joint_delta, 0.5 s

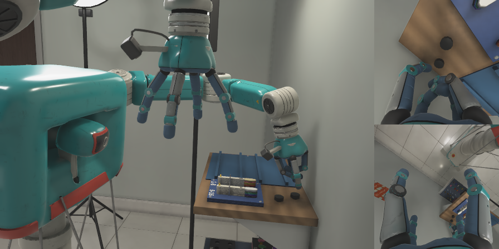R joints 117 56 -74 100 121 -99 -17, 405 -141 257, 0 0 -100, 0 100 0, 126, tips 0 -73 123, 72 0 123, 0 72 123, -72 0 123. L joints 84 51 -72 84 -102 80 -120, 599 234 44, 28 4 -96, -95 -13 -28, 0, tips 0 -12 107, 22 0 123, 0 16 78, -22 0 123. Torso joints 341. Base. Camera 546 -604 355, -28 94 -21, 96 29 3

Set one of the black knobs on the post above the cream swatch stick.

L484483492480500490493500t500497496i500500500m500501502r500500500 B500500500
